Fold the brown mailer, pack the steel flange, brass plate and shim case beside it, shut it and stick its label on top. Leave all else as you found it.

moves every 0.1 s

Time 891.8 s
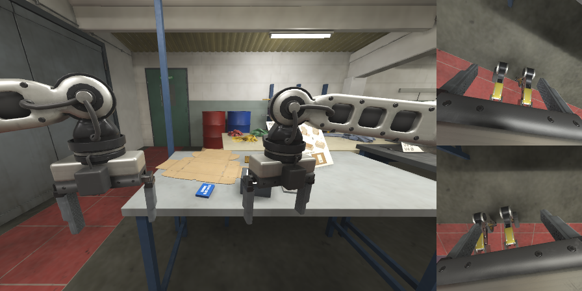C515 R528556314500600500598500522110e596512293 L452552306500600500598500522110e395510263 E487515

hold
R500498500 L500498500
R500494500e500494500 L500494500e500494500
R500487500e500487500 L500487500e500487500
R500481500e500481500 L500481500e500481500
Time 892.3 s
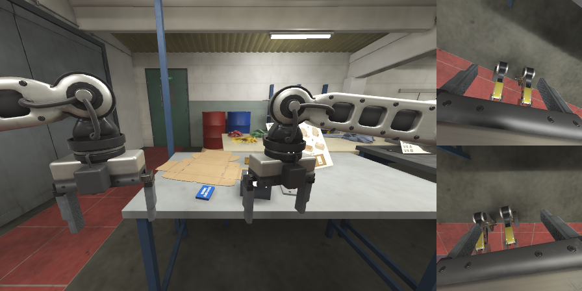C515 R528555314500600500598500522110e596513293 L452552306500600500598500522110e395511263 E487515

R500477500e500479500 L500477500e500478500
R500474500e499477500 L500474500e501477500
R500476500e499478500 L500476500e501478500
R500479500e500479500 L500479500e500479500
R500480500e500479500 L500480500e500479500
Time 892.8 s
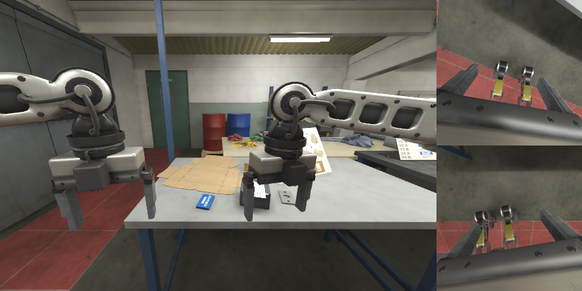C515 R528554314500600500598500522110e596513293 L452551306500600500598500522110e395510263 E487515

R500479500e500479500 L500479500e500479500
R500479500e500479500 L500479500e500479500
R500479500e500479500 L500479500e500479500
R500479500e500479500 L500479500e500479500
R500479500e500479500 L500480500e500479500
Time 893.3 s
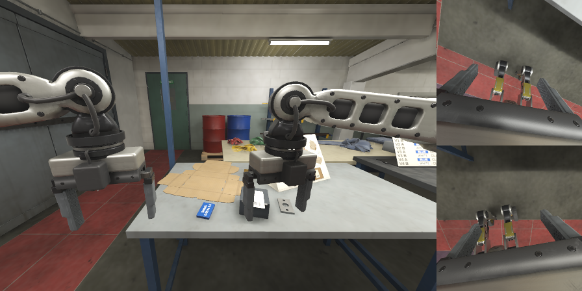C515 R528554314500600500598500522110e596512293 L452550306500600500598500522110e395510263 E487515

R500479500e500479500 L500479500e500479500
R500480500e500479500 L500479500e500479500
R500480500e500479500 L500479500e500479500
R500480500e500479500 L500480500e500480500
R500482500e500480500 L500482500e499481500
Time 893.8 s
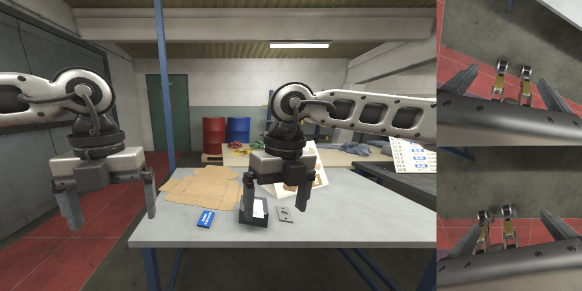C515 R528554314500600500598500522110e596512293 L452551306500600500598500522110e395510263 E487515

R500486500e501482501 L500486500e499482500
R500492500e501489501 L500493500e499489500
L500498500
hold
hold
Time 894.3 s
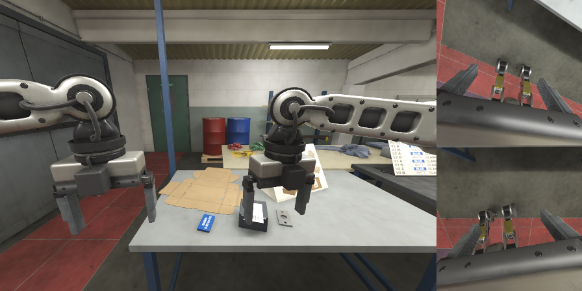C515 R528556314500600500598500522110e596512293 L452552306500600500598500522110e395510263 E487515

hold
hold
B503500497
B514500489
B528499477
B542499465
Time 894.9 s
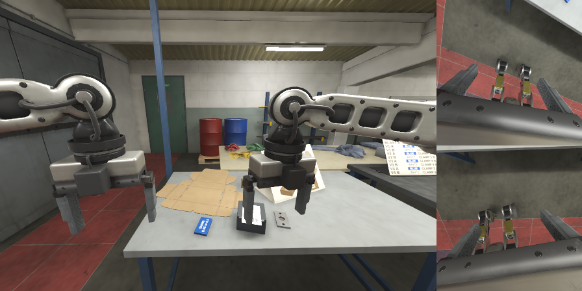C515 R528555314500600500598500522110e596512294 L452552306500600501598500522110e395510264 E487515

L501501503 B552498456
B559498450
B561497449
B558497451
R501500500 L500500500 B551497456
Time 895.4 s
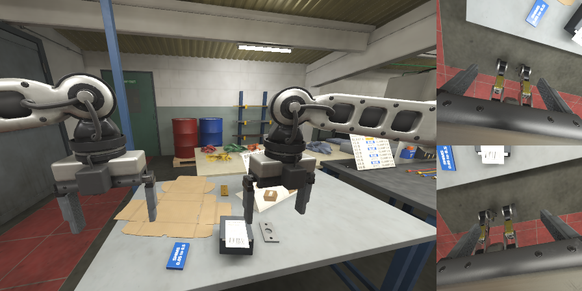C515 R528556314500600500598500522110e597512293 L452552306500600500598500522110e395510263 E487515

B541498464
B529499475
B515500488
R499499498 L499499498 B508500501
B514501512
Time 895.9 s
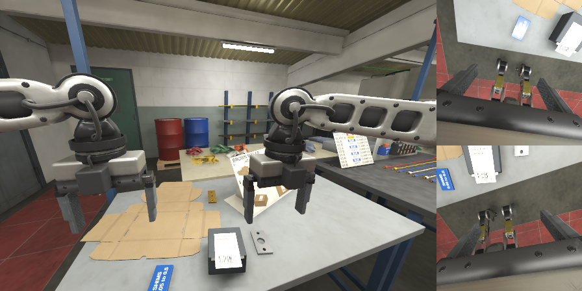C515 R528556314500600500598500522110e596512293 L452552306500600500598500522110e395510263 E487515

B529501522
B544501531
B555501537
R499500501 L499500500 B561502541
B563503543
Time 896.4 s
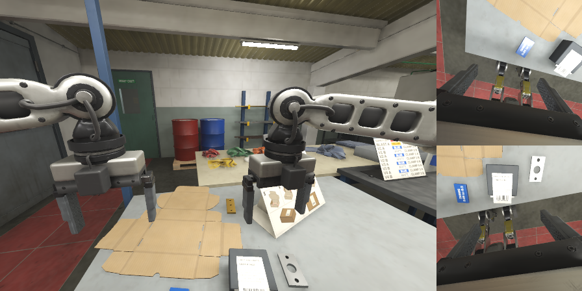C515 R528556314500600500598500522110e596512293 L452552306500600500598500522110e395510263 E487515

B560503542
B553502538
B544501531
B531501522
L501500499 B517500512
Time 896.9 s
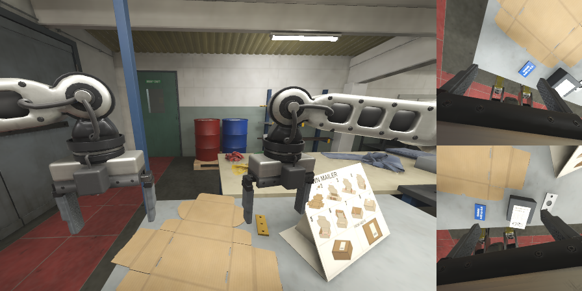C515 R528556314500600500598500522110e596512293 L452552305500600500598500522110e395510262 E487515

R501499498
hold
hold
L500500501
hold
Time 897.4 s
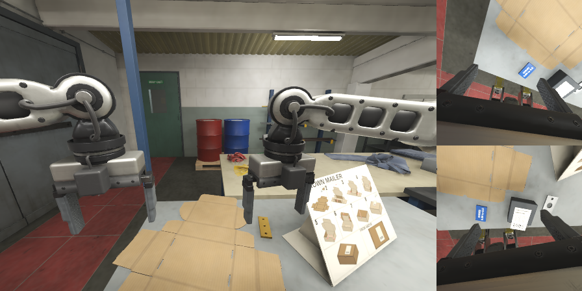C515 R528555314500600500598500522110e596512293 L452552306500600500598500522110e395510263 E487515

hold
hold
E501509
E505532
E510563
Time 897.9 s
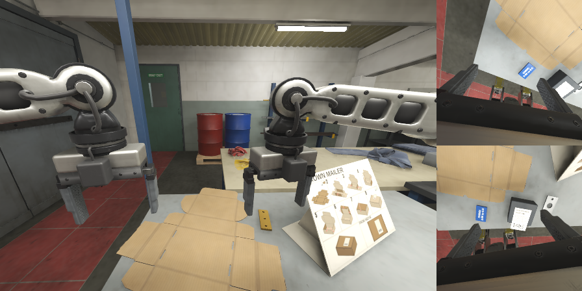C519 R529554314500600500598500521110e597510292 L453551306500600500598500521110e395508264 E488519

E515589
E516597
E514584
E509553
hold
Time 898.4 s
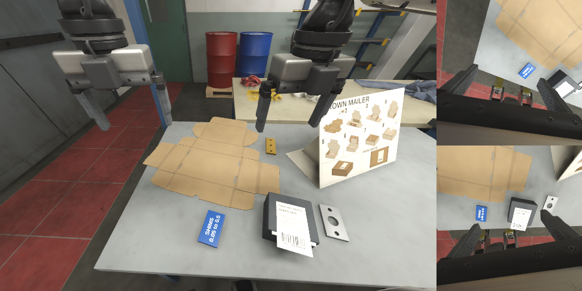C543 R535545314500600500599500514110e601501288 L459541312500600500599500514110e398499274 E492543

hold
hold
hold
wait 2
R489517511500503500500 L487518509500501500494
R477534522500507500500 L475535519500501499489
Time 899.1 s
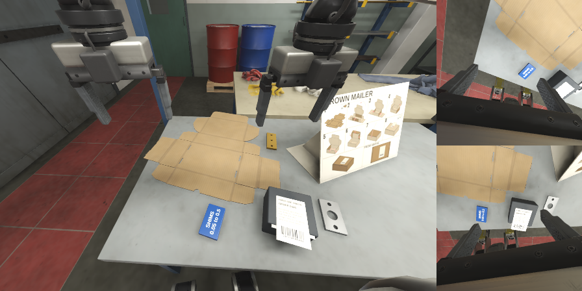C544 R533547316500600500599500512110e600501290 L457543313500600501599500514104e397500275 E492544

R471542528500509500500 L468544524500502499500
R472542527500508500500 L469543523500502499494
R474542525500508500500e472510523 L471543521500502499500e487522497
R474542526501509500497e471511521 L471544522500501499494e490520497
R474543527501509501500e471515520 L470544522501501499500
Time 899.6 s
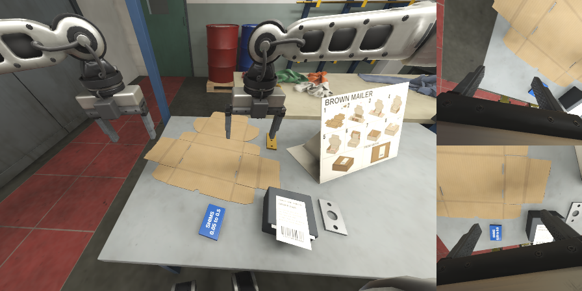C544 R519569330501600500600499497109e585507303 L441567325502600500599498511087e390513273 E492544

R474544526501508501497 L471544521501502499494
R475544525501508500500 L472544520
R476544525501508500500 L473546520500502499495
R478545525500509501500 L474546519
R479547524500509501500 L476547518501502499494
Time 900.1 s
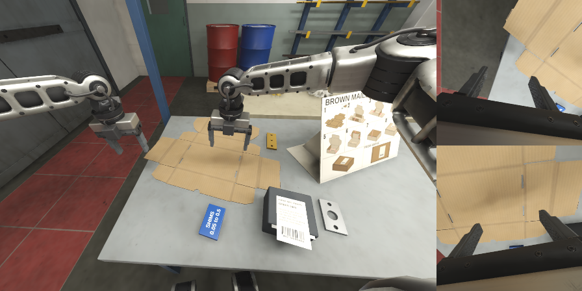C544 R506592343500600499598500481106e568519312 L426591336504600500600496508076e388525274 E492544

R483549521501508500500 L479549516
R487549517501508500500 L483548512501502499500
R493539511 L490531507
R498527505
R500519501e495507500
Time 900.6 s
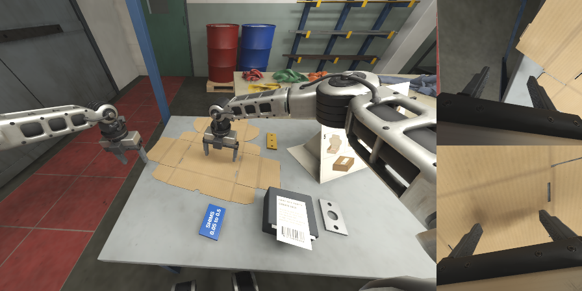C544 R501614350500600499596500471106e557533314 L419610341506600500600494505070e390535276 E492544

R500515499
R500508500
R501505500
hold
hold
R499507500500498500500
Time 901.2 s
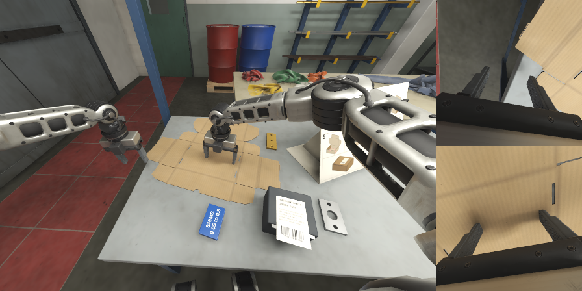C544 R500617350500600500596500471106e556534314 L419609341505600501600494505070e390535277 E492544

R497509499500495500500
R495509498500493500500
R493509497500491500500
R491509496499490500500
R490509495499489500500
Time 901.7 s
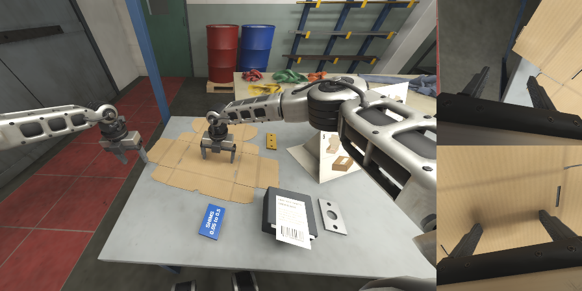C544 R498617350500600500599500483106e554534315 L419609341505600501600495505070e390535277 E492544

R490509495499488500500
R490509495500488500500
R490509495500489500500
R490509495499490500500
R491509495499491500500
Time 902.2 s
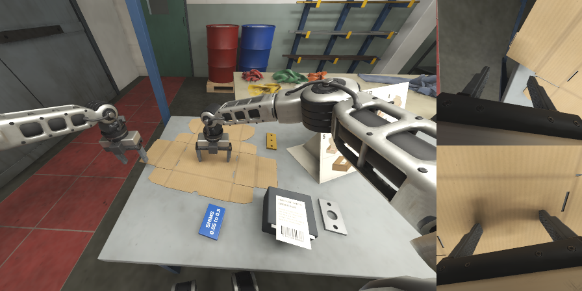C544 R494617349500600501600500500105e551535315 L419609341505600501600495505070e390535277 E492544

R493509495499493500500
R495509496499495500500
hold
hold
hold
R498499497 L508500524506497502482
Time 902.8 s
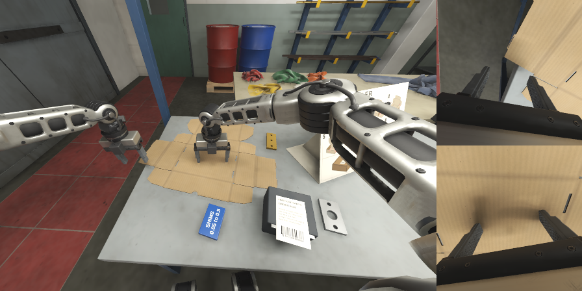C544 R493617349500600500600500504105e550535314 L419609341505600501600495505070e390535277 E492544

R498491494500498500460 L517499547513494504465
R500489482500497500460 L522498557516493504500e531499526
R501492466500497500460 L521498556517493504483
R501497458500496500460 L520499557517493505500
R500498461500497500460 L521503556517493505482
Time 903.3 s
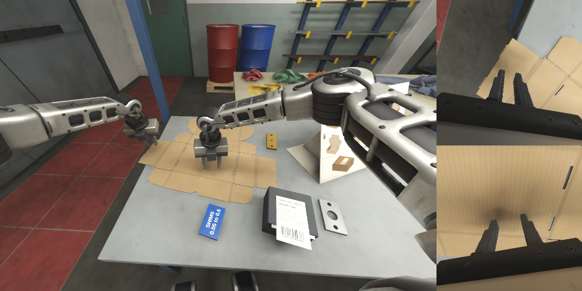C544 R492614336500600500600500509027e555530314 L428609369497596527599499516018e406536289 E492544

R500499476500498500473 L520511553517493504500
R501501491 L517519546516494504500
R500506499 L509520526510496503500
R500510500499500500500 L503516508
R499511500 L499509500502500500500
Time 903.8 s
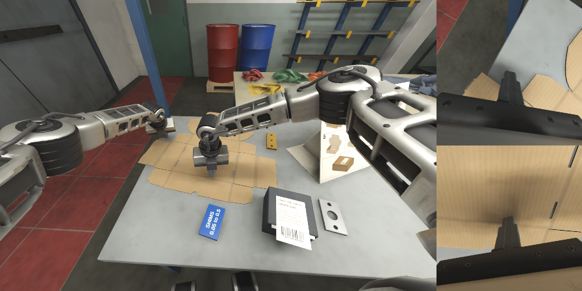C544 R492616330500600500599500510000e556530314 L435616386488589545597500525000e425545295 E492544

R500511500 L500504499
R500507500 L499502496
L497502492
L491502486
L486502481
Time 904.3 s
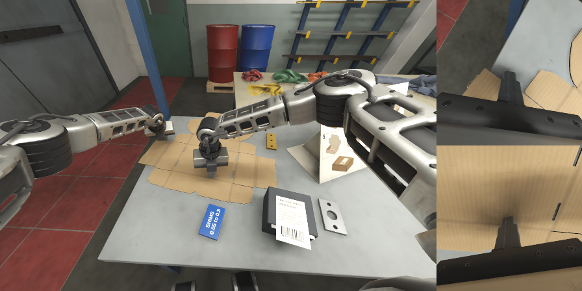C544 R492617330500600500599500511000e555532315 L434617383489588546597500524000e418543294 E492544

L482502477
L481503474
L482503473
L483503472
L485503473
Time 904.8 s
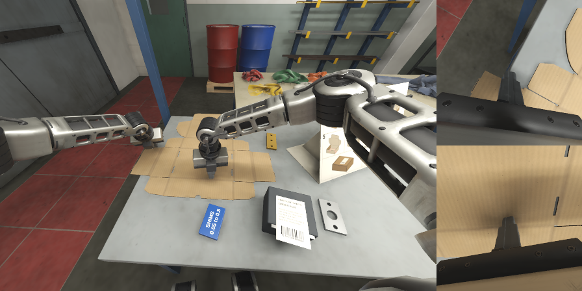C544 R492617330500600500599500511000e555532315 L425616370489588547597499524000e402538286 E492544

L487504475
L490504480
L493504485
L496503492
R501504502 L498501497498500500520
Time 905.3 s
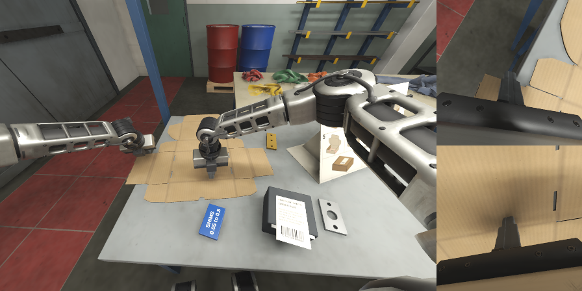C544 R492617330500600500599500511000e556532315 L421617362489588547597500524000e394536280 E492544

R501496502 L499492502
R501488504500500500540 L499482504498500500537
R498487519500500500540 L499478492492502498500
R495494536500500500540 L499484475483505496516
R493500545500500500540 L496493466479507494500
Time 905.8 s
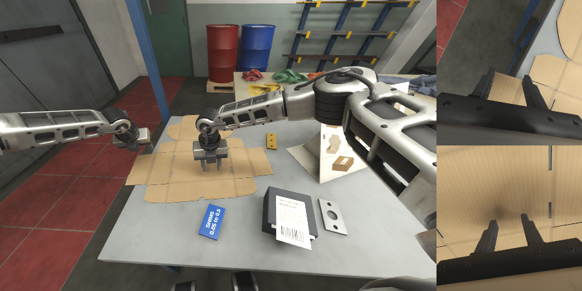C544 R491614338500600500599500511044e554531314 L420609357493593535598500521053e392532279 E492544

R494501542500500500540 L495500463478507493517
R497500526500500500531 L493504461478507493500
R498500510 L493506464480507494500
R500505501 L496504477487504496500
R500508500501500500500
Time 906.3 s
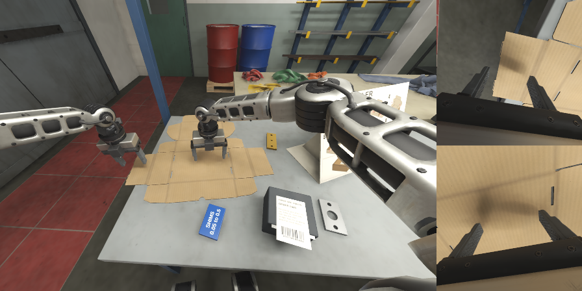C544 R490614349500600499599500511104e548535314 L417610339505600502599495510070e389532275 E492544

R500507500
hold
hold
hold
R500507500 L502511500500501500500
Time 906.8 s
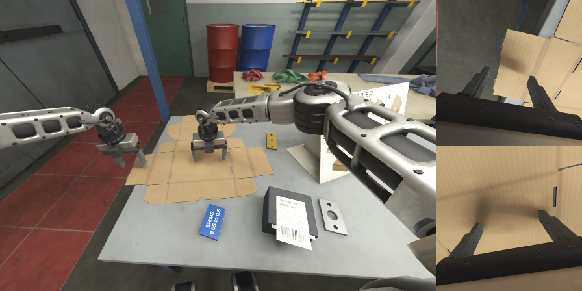C544 R490616349500600500599500511104e547536314 L417611339505600501599495511070e389533275 E492544

R500514500 L504520500500502500500
R500512500 L505520500
L505513502
L509507503e506499506
L513501502500500499500
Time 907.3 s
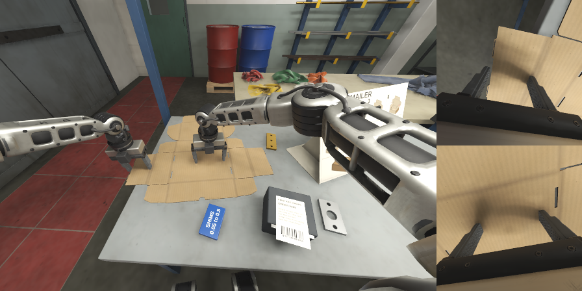C544 R490618350500600500599500511104e547538314 L421618340505600501599495509070e391536278 E492544

R500511500 L512493502500500493500
L509485502501500484500
L509479502502501480500
L511477502502501480500
L515476503502501481500
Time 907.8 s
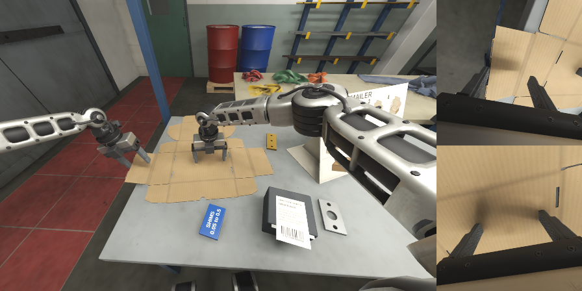C544 R490618350500600500599500511104e547537314 L422609340530595503595470509072e387536273 E492544

L517477503501500483494
R500501501 L500501501500500500500
hold
hold
hold
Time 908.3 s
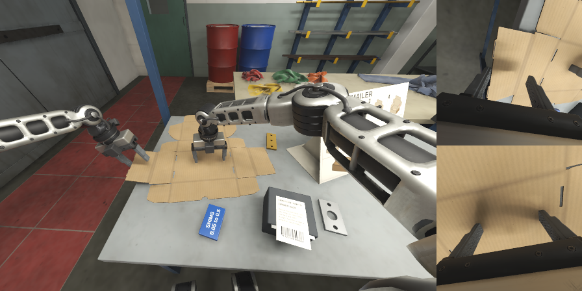C544 R490618350500600500599500511104e547537314 L423608340532595503594468508066e386536271 E492544

hold
R500502500
R500506500 L502499501500500497500
R500509500 L505497501500500494500
R500510500 L509493501500500493500
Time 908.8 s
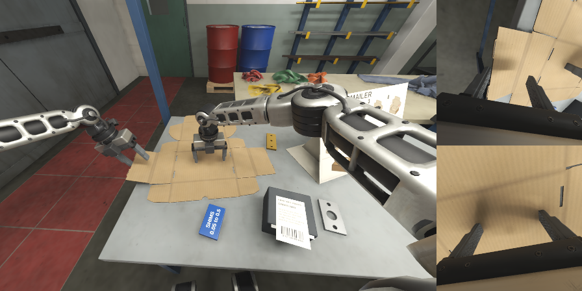C544 R490618350500600500599500511104e547538314 L424607340537593504592463509066e385537271 E492544

L515490501500500493500
L521486502500500494500
L525482503500500496494
L527480503500501499500
L527479503500501502490
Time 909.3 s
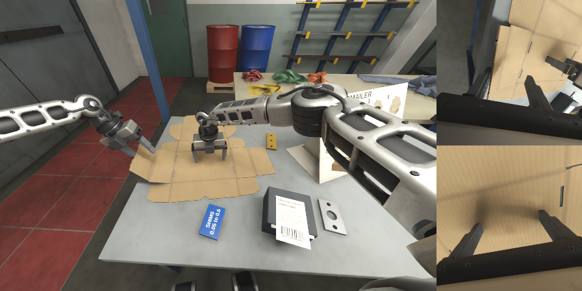C544 R490618350500600500599500511104e547538314 L434598341541591504591458508051e386535272 E492544

L527479504499500504500
L530479504499500503500
L534482504500500501500e513487514
L527486504500500501509
L500493501499500503500
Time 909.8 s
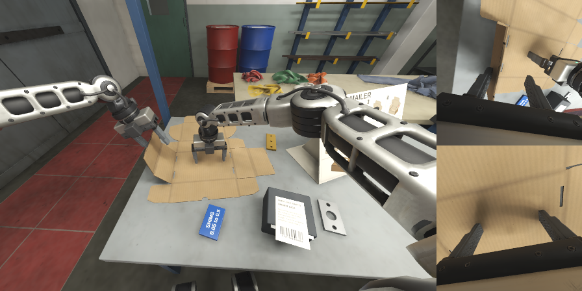C544 R490619350500600500599500511104e546538314 L447588342536593503593464509060e391529278 E492544

L472499501499500506500
L463503515502499508500
L471506531505499508495
L484513541506499509500
L493521542506499509495
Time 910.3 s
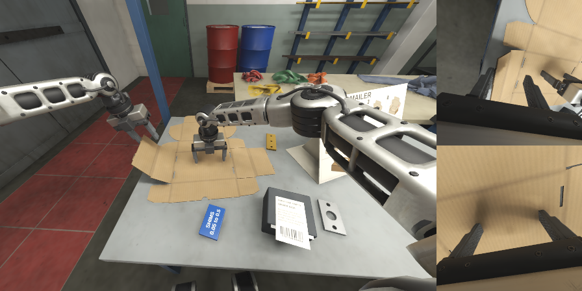C544 R490618350500600500599500511104e547538314 L434592354522597510597477509053e394528281 E492544

L501528539506499509500
L505534535507499508497
L506540527507499508500
L505541518506498508500
L502527509504499505500
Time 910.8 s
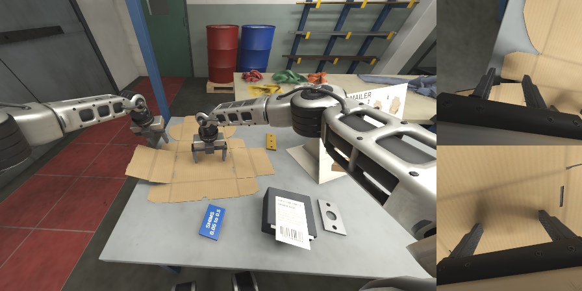C544 R490618350500600500599500511104e547538314 L436609368508598520599490509050e408537291 E492544

L501511504502500502500
hold
hold
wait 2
L499502501
L499502502
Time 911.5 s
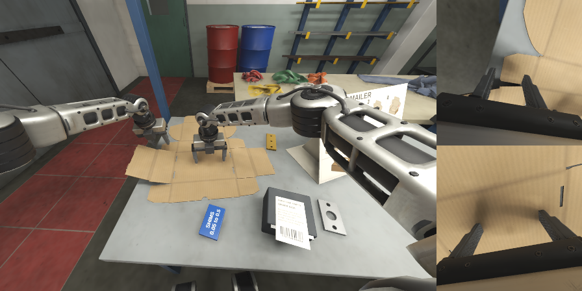C544 R490618350500600500599500511104e547538314 L436610368507597521599491509050e409538291 E492544

hold
L500502501
hold
hold
L502513502
L505524502
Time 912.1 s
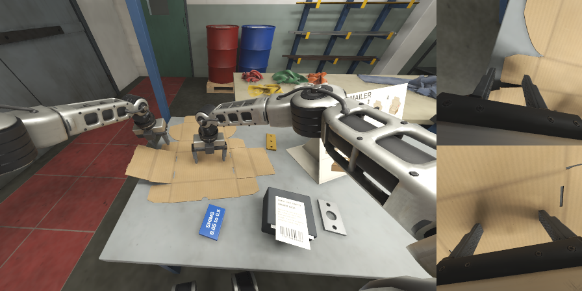C544 R490618350500600500599500511104e547538314 L436612368507597521599491509050e410539291 E492544

L506523501
L505513502
L507505502
L511503502500500499500
L511496502501500492500
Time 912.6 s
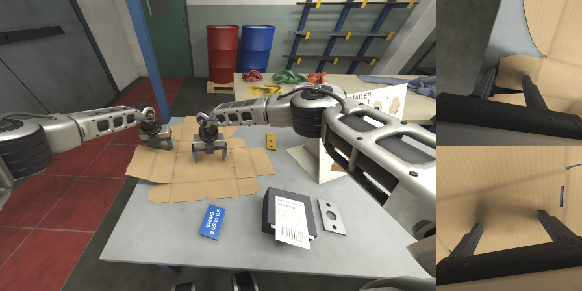C544 R490619350500600500599500510104e547538314 L439618369506598521599492510050e414542292 E492544

L507490502501500486500e486497493
L507486502501501485500
L508487502501501487500
L508488501501501487500
L508489501501500487500
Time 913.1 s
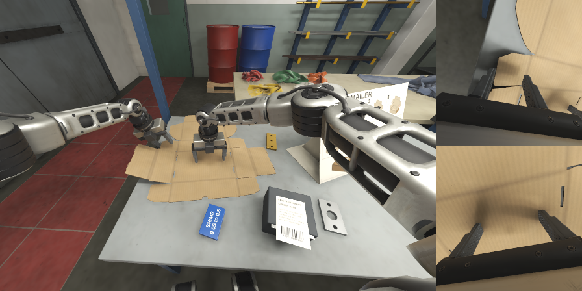C544 R490618350500600500599500510104e547538314 L440611369526594523595471509051e407541289 E492544

L510490501501499488500
L511491502500498488500
L512491502499498487500
L513491502499497487500
L518491502498496488500
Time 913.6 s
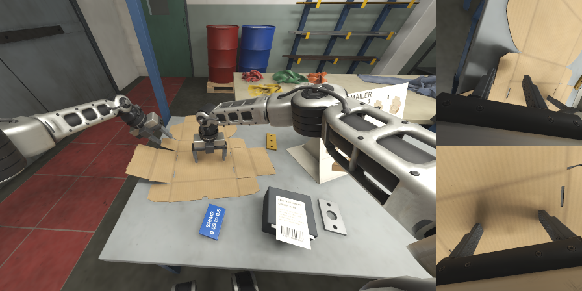C544 R490618350500600500599500510104e547538314 L441605370542587525588453513051e404542287 E492544

L524490503497496489500
L530493503497496492500
L533500503497496495490
L536508502498498499500
L536518502498500501483
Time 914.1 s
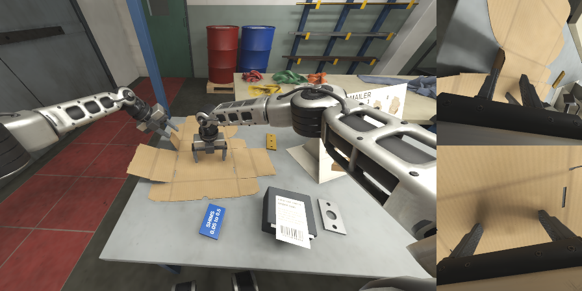C544 R490618351500600501599500510104e547538315 L452597372548584527582446521039e406540290 E492544

L528529501498501502500
L517533501499500502485
L514522502501500504500
R500510500 L511529500499499509481
R501510500 L509538497497501513500
